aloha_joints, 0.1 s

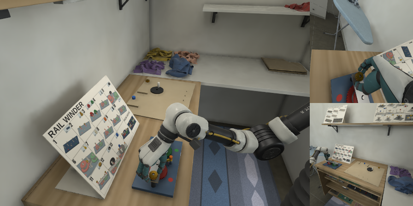R joints 33 9 87 21 -83 -19, 596 -257 80, 0 -1 -100, 94 35 0, 33, tips 14 23 124, 24 71 126, 6 70 125, -10 40 66, -22 39 59. Torso joints 345. Base. Camera 684 162 642, -18 -82 -54, -98 21 0
[0.584, 0.162, 1.515, 0.366, -1.449, -0.333, 0.34, 0.014, 0.023, 0.124, 0.024, 0.071, 0.126, 0.006, 0.070, 0.125, -0.010, 0.040, 0.066, -0.022, 0.039, 0.059, 0.345, 0.000, 0.000, 0.000]

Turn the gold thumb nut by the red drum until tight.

[0.703, 0.248, 1.337, 0.702, -1.567, -0.782, 0.34, 0.015, 0.023, 0.124, 0.024, 0.071, 0.126, 0.006, 0.070, 0.125, -0.010, 0.040, 0.066, -0.021, 0.039, 0.059, 0.345, 0.000, 0.000, 0.000]
